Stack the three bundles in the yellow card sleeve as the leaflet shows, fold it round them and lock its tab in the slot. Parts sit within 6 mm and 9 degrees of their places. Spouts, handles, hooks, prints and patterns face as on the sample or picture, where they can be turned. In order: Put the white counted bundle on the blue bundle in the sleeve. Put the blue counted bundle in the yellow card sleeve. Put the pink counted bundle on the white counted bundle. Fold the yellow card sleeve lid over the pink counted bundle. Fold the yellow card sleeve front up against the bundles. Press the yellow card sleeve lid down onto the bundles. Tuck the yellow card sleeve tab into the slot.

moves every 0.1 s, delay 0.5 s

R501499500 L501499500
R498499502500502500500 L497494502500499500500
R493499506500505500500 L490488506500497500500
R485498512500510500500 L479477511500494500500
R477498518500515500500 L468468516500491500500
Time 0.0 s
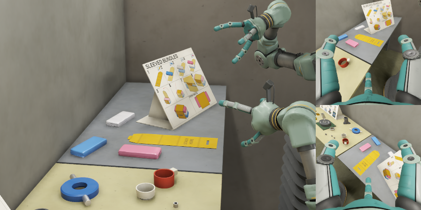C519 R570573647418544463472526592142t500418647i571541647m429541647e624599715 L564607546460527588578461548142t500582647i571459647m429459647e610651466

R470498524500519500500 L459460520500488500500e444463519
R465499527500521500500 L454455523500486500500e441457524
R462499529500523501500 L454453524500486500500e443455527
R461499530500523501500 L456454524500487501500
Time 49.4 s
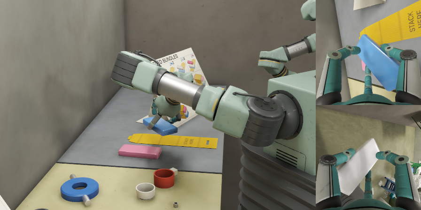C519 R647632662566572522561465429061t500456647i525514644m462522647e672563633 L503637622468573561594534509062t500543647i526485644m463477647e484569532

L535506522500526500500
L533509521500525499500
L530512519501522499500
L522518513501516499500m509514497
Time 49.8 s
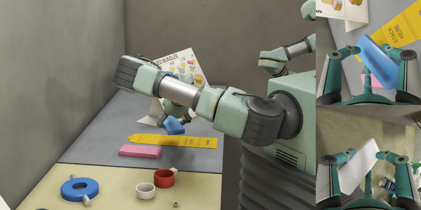C519 R647632662566572522561465429061t500457647i525514644m461522647e672563633 L515640629486572567592535482061t500543647i526485644m464477646e485572535

L514521507501510500500
L506516502
hold
hold
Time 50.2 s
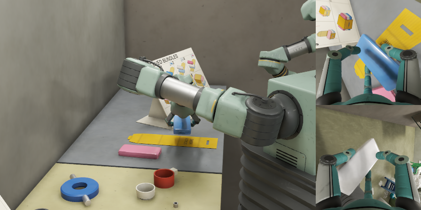C519 R647632662566572522561465429061t500457647i525514644m461522647e672563633 L526643637505573569584534457061t500543647i526485644m464477646e487575540

hold
hold
L500499498
hold
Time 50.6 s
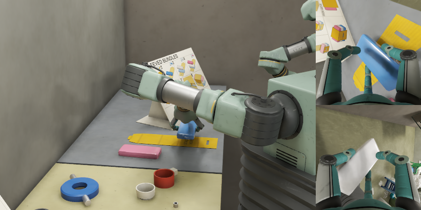C519 R647632662566572522561465429061t500457647i525514644m461522647e672563633 L531649640513572568578534448062t500543647i526485644m463477646e489579544

L499500498
hold
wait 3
L501505498
L502511499499501500500
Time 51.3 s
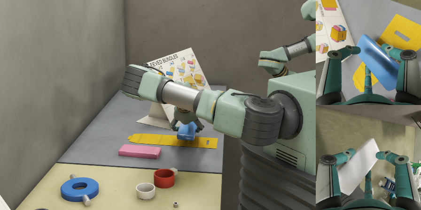C519 R647632662566572522561465429061t500457647i525514644m461522647e672563633 L531650640513572568578535448062t500543647i526485644m463477646e489580544

L502516499
L501517499
L501516498
L501515498t500492498m508509498
L500510498501500500500t500497500m502504500
Lt500501500i501500500m499500500
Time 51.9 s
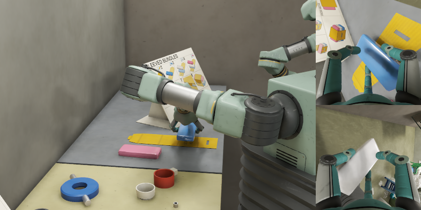C519 R647632662566572522561465429061t500457647i525514644m461522647e672563633 L531651640513572568578534448062t500543647i526485644m463477646e489582544

Lt500502500i502499500m498499500
Lt500503500i503498500m498498500
Lt500504500i504497500m497498500
Lt500511500i517490502m491495500
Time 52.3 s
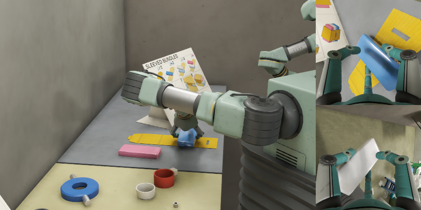C519 R647632662566572522561465429061t500457647i525514644m461522647e672563633 L531657640514573567578534447062t500543647i526485644m463477646e489586545

Lt500507500i517490502m493497500
Lt500506500i514492502m496499500
Lt500504500m497500500
Lt500505500
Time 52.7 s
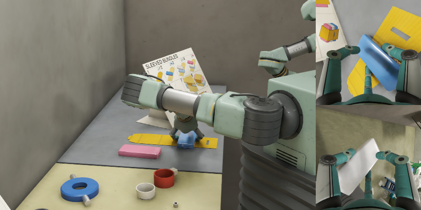C519 R647632662566572522561465429061t500457647i525514644m461522647e672563633 L531658640514572568578534448067t500546647i527484644m460476647e489587545

Rm512488497
L501500498m496500500
Lt500505500i501500500
Lt500506499
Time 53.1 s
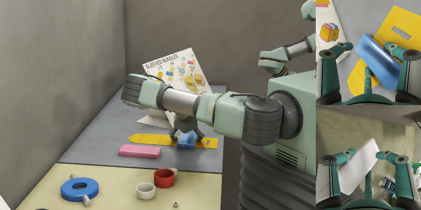C519 R647632662566572522561465429061t500457647i525514644m461522647e672563633 L531658640514572568578534448088t500552647i544475646m455472647e489587545

hold
Lm495500499
hold
Lm495499500
hold
L501494498e502493502
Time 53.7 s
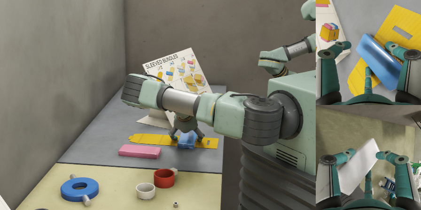C519 R647632662566572522561465429061t500456647i525514644m462522647e672563633 L531658640514572568578535448091t500554646i547473647m454473647e489587545

L501484498
L498470497500498500500t500505501i502499500m494498500
L494456494500494500500t500500501m499499500
L487454490500488500500t500497501m502500500
L481461485500481500500t500497500
L476475482500477500500t500498500
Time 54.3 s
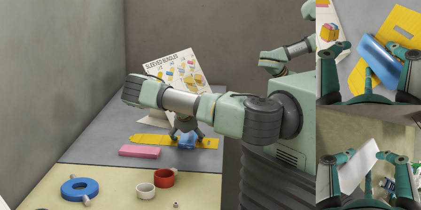C519 R647632662566572522561465429061t500456647i525514644m462522647e672564633 L531658640513572568578535448093t500556646i547473647m453473646e489587545

L473486481500474500500m501500500
L472494481500473500500
L471497481500473500500
L471499480500473500500
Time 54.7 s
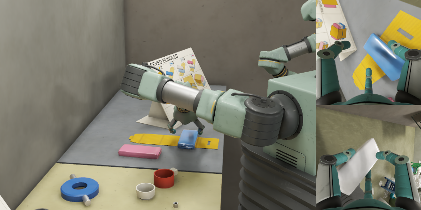C519 R647632662566572522561465429061t500456647i525514644m462522647e672564633 L530650639511572568579535450099t500559647i548472647m449472647e488578543

L471500480500473500500
L472500480500473500500e504494504
L472500481500473500500
L472499482500473500500
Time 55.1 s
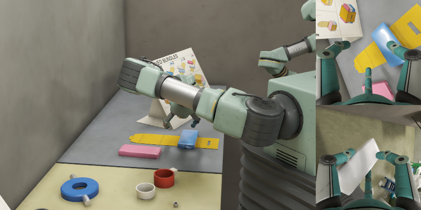C519 R647632662566572522561465429061t500456647i525514644m462522647e672564633 L521641634492573568590534474096t500556647i548472647m451472647e487574539

L471499481500473500500
L471499481500473501500
L471499481500473501500
L471500482500473501500
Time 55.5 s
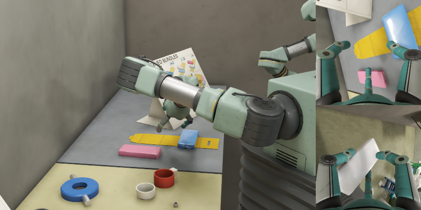C519 R647632662566572522561465429061t500456647i525514644m462522647e672564633 L511642628473573563594534501096t500556647i548472647m451472647e486573539

L471500482500473500500
L471500482500473500500
L471500481500473500500
L472503482500474500500
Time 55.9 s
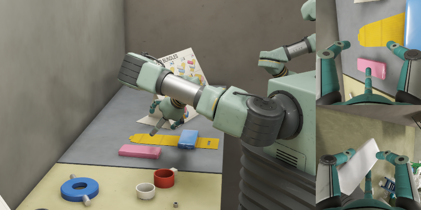C519 R647632662566572522561465429061t500456647i525514644m462522647e672564633 L503642623458573554591534525096t500556647i548472647m451472647e488571540

L474509483500475500500
L479516486500480500500
L486522491500487500500
L493522494
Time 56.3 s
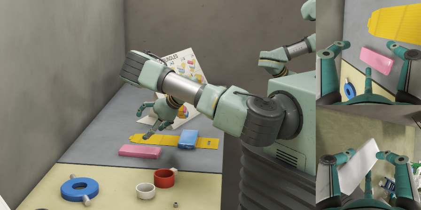C519 R647632662566572522561465429061t500456647i525514644m462522647e672564633 L492642617443573538578534553096t500556647i548472647m451472647e489570541

L497514497500497500500
hold
hold
hold
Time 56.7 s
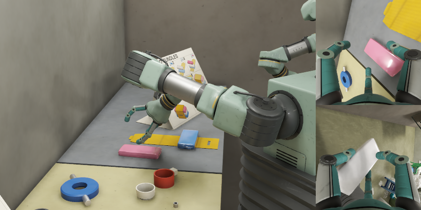C519 R647632662566572522561465429061t500456647i525514644m462522647e672564633 L483645611435573521561534572096t500556647i548472647m451472647e490571543

hold
hold
hold
hold
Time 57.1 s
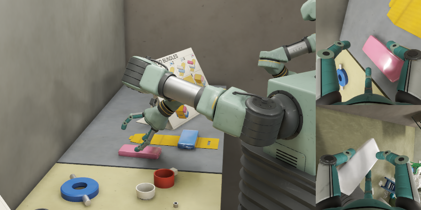C519 R647632662566572522561465429061t500456647i525514644m462522647e672564633 L481650610433573517556534575096t500556647i548472647m451472647e490575545

hold
L500507499
L500516499
L500524499
L500525499
L500517499
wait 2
L500501498t500497500i497502500m503503500
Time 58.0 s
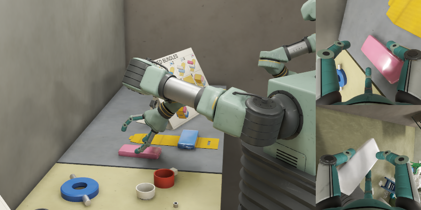C519 R647632662566572522561465429061t500456647i525514644m462522647e672564633 L481653610433573517556534575096t500556647i548472647m451472647e490576545

Lt500489500i490505500m510507500
Li490505500m510507500
Lt500490500i490506500m510506500
Lt500499500i498501500m502501500
